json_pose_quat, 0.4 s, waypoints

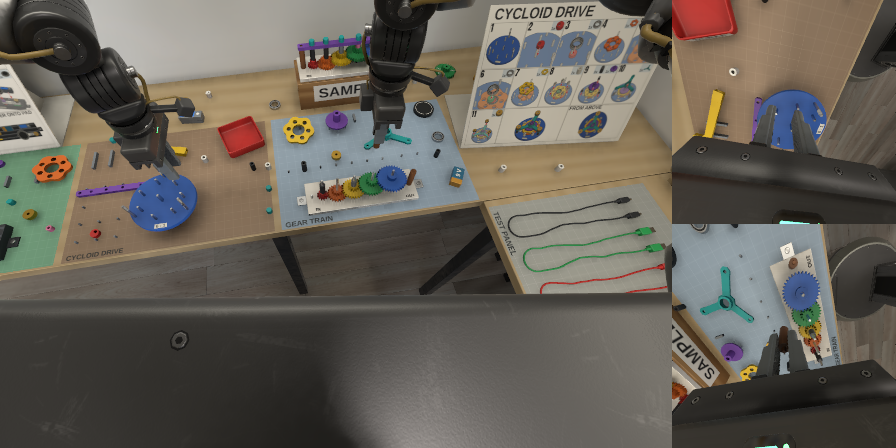R 533 -92 148, 0 0 -100, -100 -4 0, 12. L 475 331 118, 0 0 -100, -99 -12 0, 24. Base. Camera 103 1 631, 43 -1 -90, -1 -100 0
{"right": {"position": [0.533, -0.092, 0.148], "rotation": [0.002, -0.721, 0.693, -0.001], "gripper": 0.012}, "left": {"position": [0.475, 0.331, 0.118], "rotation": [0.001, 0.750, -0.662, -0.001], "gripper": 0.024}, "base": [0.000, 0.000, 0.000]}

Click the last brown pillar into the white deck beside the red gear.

{"right": {"position": [0.538, -0.093, 0.144], "rotation": [0.000, -0.721, 0.693, 0.001], "gripper": 0.000}, "left": {"position": [0.480, 0.330, 0.115], "rotation": [0.002, 0.749, -0.662, -0.003]}, "base": [-0.010, 0.000, -0.001]}
